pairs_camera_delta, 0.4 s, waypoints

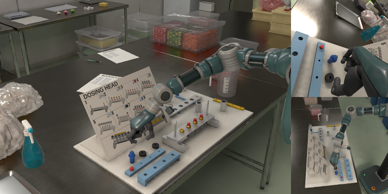R -16 187 1337, 2 90 44, -91 20 -36, 25, tips 16 19 107, 17 75 108, 6 44 74, -10 40 66, -22 39 59. Base. Camera 861, -1 -89 -45

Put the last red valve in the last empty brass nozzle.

position x=-37 y=+73 z=-69 rotation rx=+0.6 ry=-6.4 rz=-3.2 index index_x=+0 index_y=+0 index_z=+0 middle middle_x=+1 middle_y=+0 middle_z=+0 little little_x=+0 little_y=+0 little_z=+0
